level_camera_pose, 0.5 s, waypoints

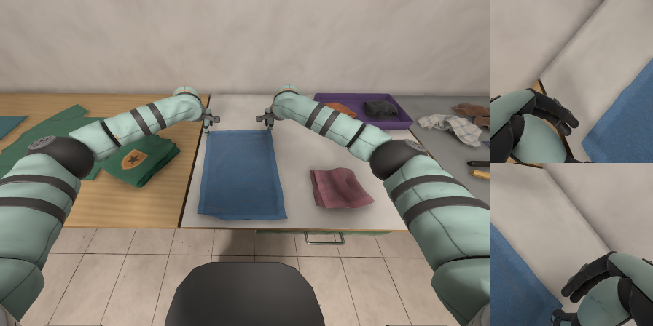R 97 452 504, 0 100 0, -10 0 100, 18, tips 14 27 103, 17 56 104, 3 60 105. L -145 453 497, 0 100 0, -4 0 -100, 43, tips 13 -10 105, 17 -66 105, 4 -66 105. Base. Head 0 45. Camera 1328, 0 81 58, 100 0 0
R524613376500600500490500600018t500500500i500500500m500500500 L464613374500600500496500400043t500500500i500500500m500500500 B500500500 E500500

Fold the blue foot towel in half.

R524619377500600500490500600032t500490502i500506501m500503500 L463619375500600500496500400019t501487499i500509499m500506499
